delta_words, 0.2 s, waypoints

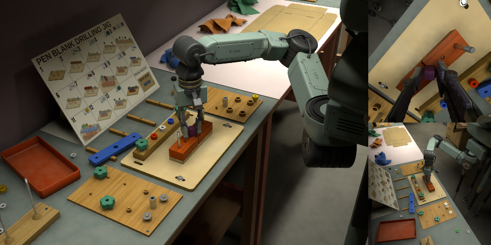R -2 744 1073, 0 100 -1, -97 0 -25, 29. Base. Camera 1668, -2 56 83, 100 3 0

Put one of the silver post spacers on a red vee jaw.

R up 15 tipaway 0 B500500500
